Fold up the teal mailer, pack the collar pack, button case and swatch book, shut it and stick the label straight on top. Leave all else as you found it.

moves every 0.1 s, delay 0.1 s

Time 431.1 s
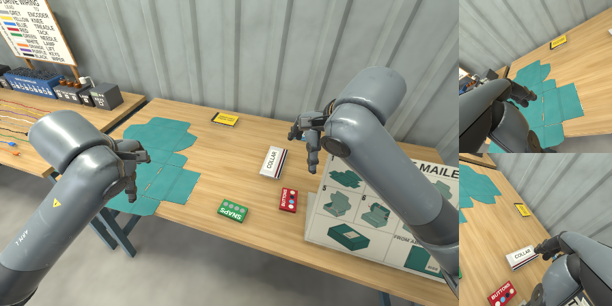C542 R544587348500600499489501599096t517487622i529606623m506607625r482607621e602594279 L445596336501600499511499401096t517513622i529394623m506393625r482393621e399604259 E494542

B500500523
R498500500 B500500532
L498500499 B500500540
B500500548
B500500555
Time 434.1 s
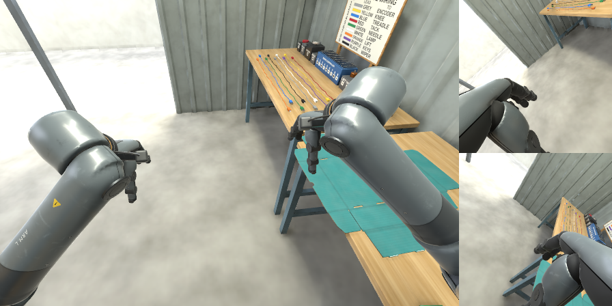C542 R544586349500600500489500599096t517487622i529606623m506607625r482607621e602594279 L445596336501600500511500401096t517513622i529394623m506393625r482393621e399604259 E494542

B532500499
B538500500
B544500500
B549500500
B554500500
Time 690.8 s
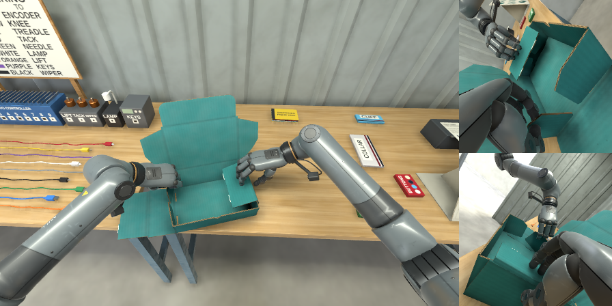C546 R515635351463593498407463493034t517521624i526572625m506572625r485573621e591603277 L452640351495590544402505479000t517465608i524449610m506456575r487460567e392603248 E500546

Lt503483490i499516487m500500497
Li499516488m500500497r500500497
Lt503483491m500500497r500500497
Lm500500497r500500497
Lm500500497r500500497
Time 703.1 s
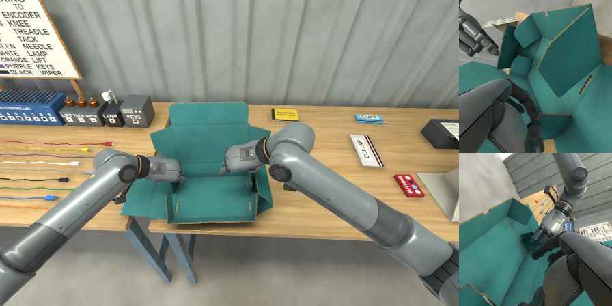C546 R503622351493588547400495494044t517506620i528590625m506544575r487541567e596600276 L455643360504585553400505500000t517464607i524450609m506455563r486457556e393601256 E500546

R498528515t500504493i499489485
R500525515t501503495i500496493
R508518511t501500500i500500499
R517510506t501505498i500497501m500500499r500500499
R521504503t500501499i500498497m500500499r500499500
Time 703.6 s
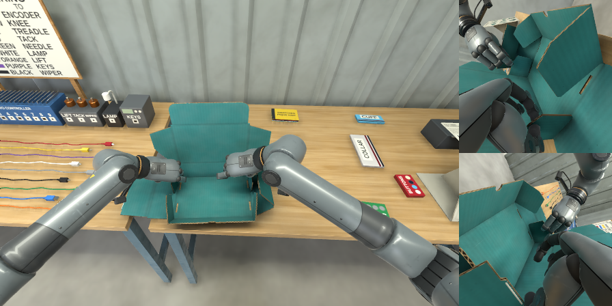C546 R506634357493587549400495494030t518515609i527579612m506544575r487541566e594602275 L455643360504585553400505500000t517464607i524450609m506455563r486457556e393601256 E500546

R521502502t500503500i500496499r500500499
R520502503t499499499i500501498m500500501r500500501
R516505504i500501499
R509510506
R503514509t500499500
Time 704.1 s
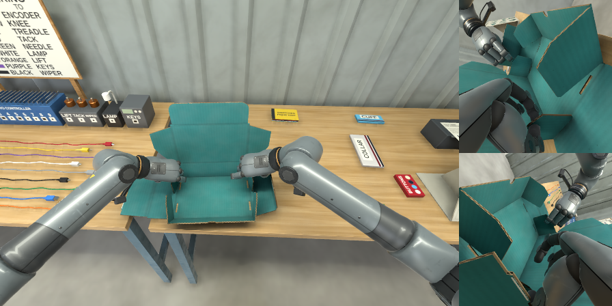C546 R515636359493587549400495494028t517516608i527577609m506544575r487540567e599600272 L455643360504585553400505500000t517464607i524450609m506455563r486457556e393601256 E500546

R499515510
R498514508
R499509505
hold
hold
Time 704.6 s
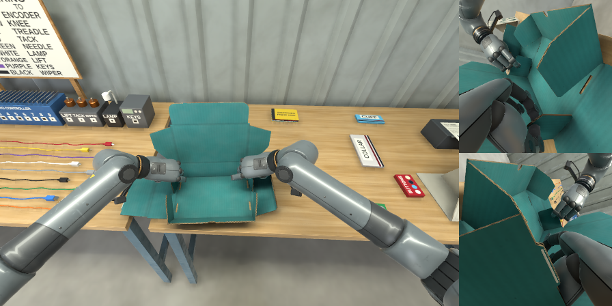C546 R515642362493587549400495494029t517515608i527578609m506544575r487540567e597601273 L455643360504585553400505500000t517464607i524450609m506455563r486457556e393601256 E500546

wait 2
Rt500503500i500497500
Rt500505500i499495500
hold
Rt500504500i499495500
Ri499495500
Rt500502500i499495500
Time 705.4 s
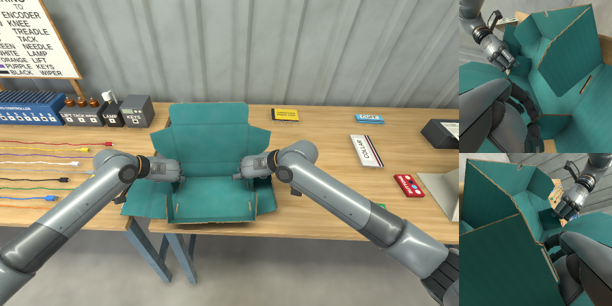C546 R515642362493587549400495494021t517520608i526572609m506544575r487540567e596601273 L455643360504585553400505500000t517464607i524450609m506455563r486457556e393601256 E500546

Rt500502500i499495500
Rt500503500i500495500
Rt500503500i500495500
Rt500503500i500495500
Rt500503500i500495500
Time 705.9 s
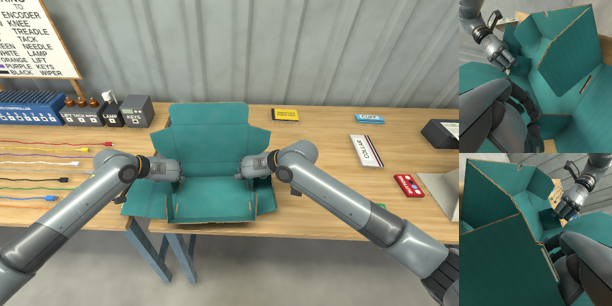C546 R515642362493587549400495494012t517525608i525563609m506544575r487540567e596601273 L455643360504585553400505500000t517464607i524450609m506455563r486457556e393601256 E500546

Rt500504500i500495500
Rt500504500i500495500
Rt500504500i500495500
Rt500504500i500495500
Rt500504500i500495500
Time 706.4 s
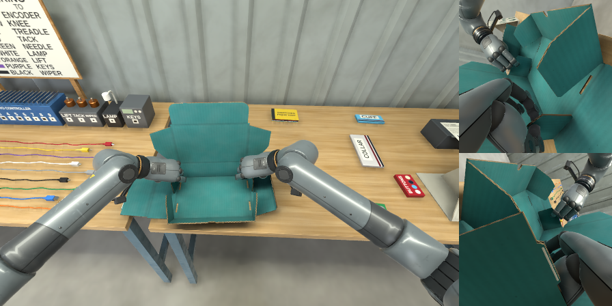C546 R515642362493587549400495494003t517530608i525555609m506544575r487540567e596601273 L455643360504585553400505500000t517464607i524450609m506455563r486457556e393601256 E500546

Rt500504500i500496500
Rt500505500
Rt500502500
Rt501506497i500494496m500500498r500500498
Rt502512493i499488491m500500497r500500497
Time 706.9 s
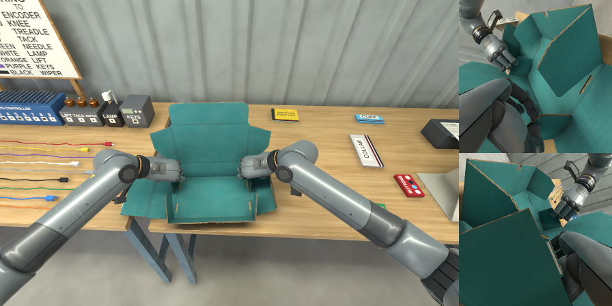C546 R515642362493587549400495494000t517535608i524551609m506544575r487540567e596601273 L455643360504585553400505500000t517464607i524450609m506455563r486457556e393601256 E500546

Rt503517489i499484487m500500497r500500497
Rt503517490i499485488m500500497r500500497
Rt503518490i499484488m500500497r500500497
Rm500500497r500500497
R498501499m500500497r500500497
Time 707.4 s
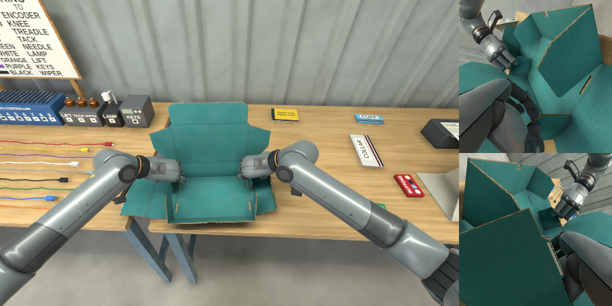C546 R515642363493587549400495494000t517535608i524549608m506544570r487540562e596601273 L454643360504585553400505500000t517464607i524450609m506455563r486457556e393601256 E500546

R497502497501500499500m500500497r500500497
R496504495502500499500
Rm500500497r500501498
R497503498500499500500
L501502501500501500500
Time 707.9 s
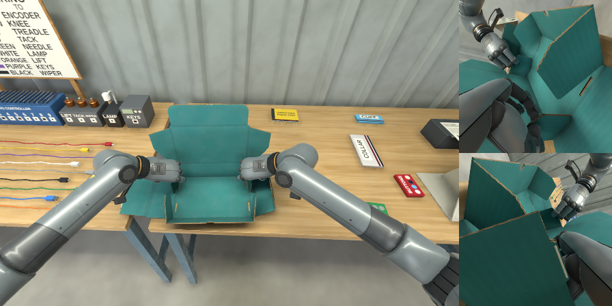C546 R515643362493586551400495495000t517535608i524549609m506544566r487541558e597602272 L454643360504585553400505500000t517464607i524450609m506455563r486457556e393601256 E500546

Rm500501498r500501499
hold
L500502501t504487494i499514488
Lt501496498i499505496
Lt500501500i500499500
Lt500501500
Lt500502501i500498501
Lt500502500i500497500
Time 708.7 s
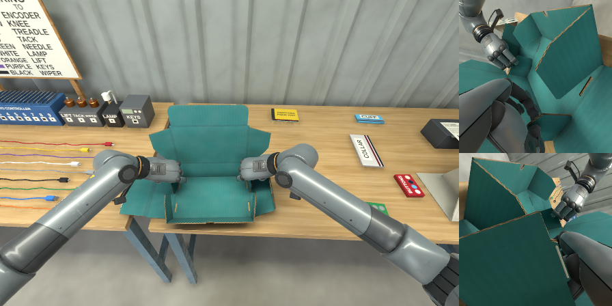C546 R514643361493586551400495495000t517535608i524549609m506545563r487542557e597602272 L454643360504585553400505501000t517466607i524449609m506455563r486457556e393601256 E500546

R499502499 Lt500506501i501492500m500500502r500501502
Lt500511501i501486500m500501506r500501505
Lt500514500i502483500m500502507r500501506
Lt500516503i502482500m500501507r500501505
Lt500510502m500500505r500501505
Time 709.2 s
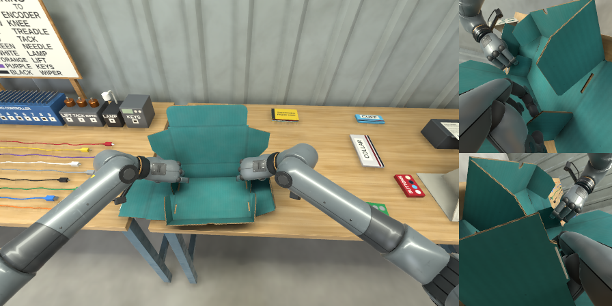C546 R514643361493586551400495495000t517535608i524549609m506545563r487542557e597602272 L455643360504585553400505501015t517477608i526435609m506457569r487458561e393601256 E500546

Lt500505500m500499504r500501504
Lt500499498
hold
Lt500499499r500500501
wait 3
L500498500
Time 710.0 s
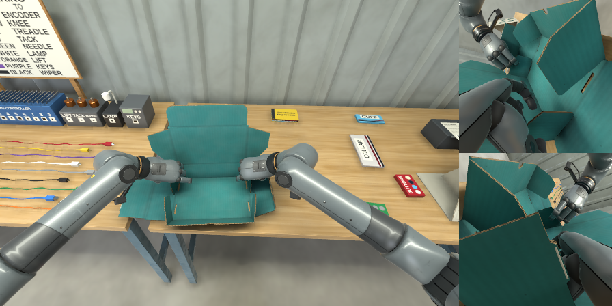C546 R514643361493586551400495495000t517535608i524549609m506545563r487542557e597602272 L455643360504585553400505501029t517485608i527423609m506456575r487460567e393601256 E500546

L500488496
L499477491
L499473489
L499473488499500500500
L498476484496500497500
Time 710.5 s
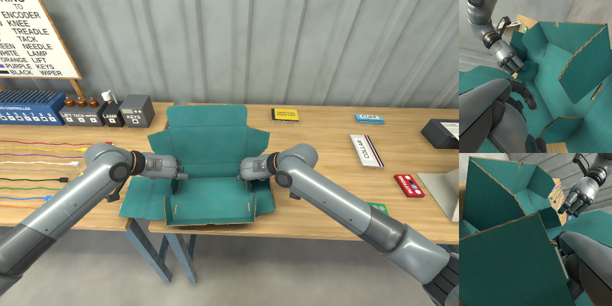C546 R514643361493586551400495495000t517535608i524549609m506545563r487542557e597602272 L454633356504585553400505501029t517485608i527423609m506456575r487460567e390598254 E500546

L496480480492500494500
L494485475488500492500
L492488472485500491500
L491490471484500490500
L491491471484500489500
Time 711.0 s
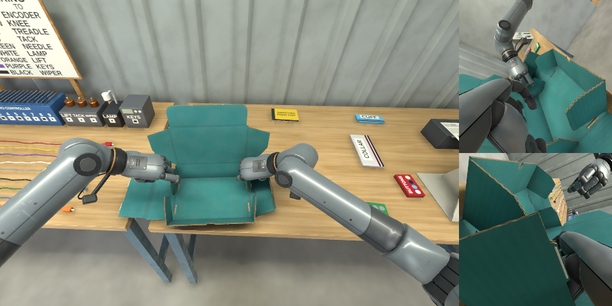C546 R514643361493586551400495494000t517535608i524549609m506545563r487542557e597601272 L452624343515592537401517498029t517485608i527423609m506456575r487460567e385593248 E500546

L492491471484501489500
L492491471484501490500
L491491472484500490500
L492492473485500490500
L495495483491500493500
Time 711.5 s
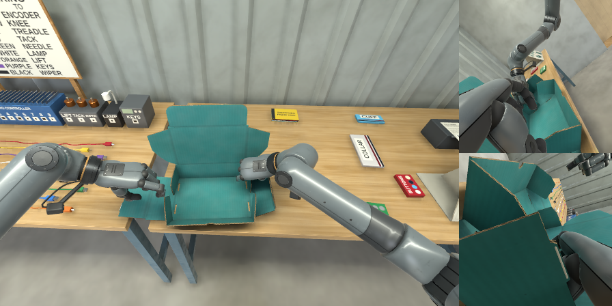C546 R514643361493586551400495494000t517535608i524549609m506545563r487542557e597601272 L447619326533594510407534491029t517485608i527423609m506456575r487460567e382591240 E500546

hold
hold
L500500501499500500500
L500500500
hold
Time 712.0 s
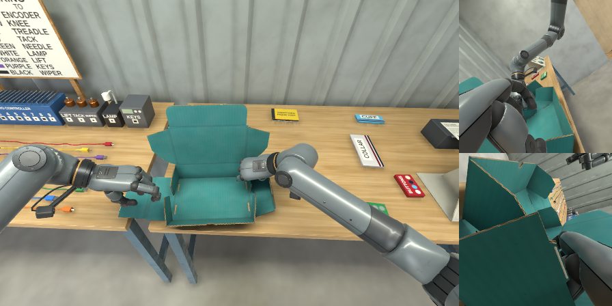C546 R514643361493586551400495494000t517535608i524549608m506545563r487542557e597601272 L447618323537593505408538489029t517485608i527423609m506456575r487460567e382591237 E500546

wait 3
L500501499
hold
L500500500
hold
hold
Lt504498501i500497501m500500501
Lt525485504i502482506m500501515r500501507
Lt545463497i504459503m500471545r500491533
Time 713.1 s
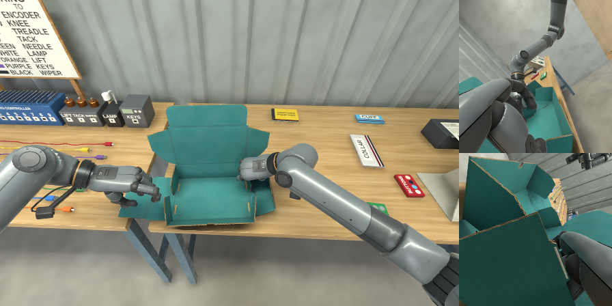C546 R514643361493586551400495494000t517535608i524549608m506545563r487542557e597601272 L447618323537593505408538489029t518485608i527422609m506456575r487460567e382591237 E500546

Lt546443482i505449492m500419542r497450551
Lt522434467i504460485m500400511r492407529
Lt497447468i502480488m500427485r492408494
Lt486470481i501491493m500469482
Li501495496m500490491
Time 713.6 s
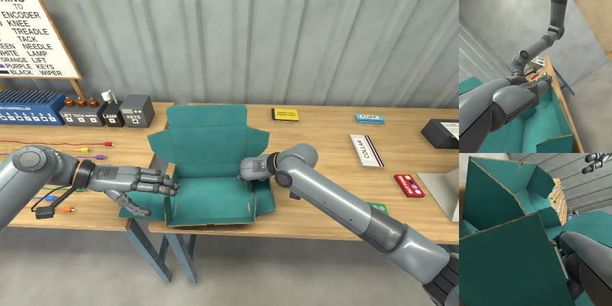C546 R514643361493586551400495494000t517535608i524549608m506545563r487542557e597601272 L447618323537593505408538489032t572410582i533364602m506360613r480375613e382591237 E500546

Lt493495498i501496496m500493493r499495495
L500510494500499499500t495497499
L500529483500497497500t497498499
L500542475501496495500
L499545473501496494500
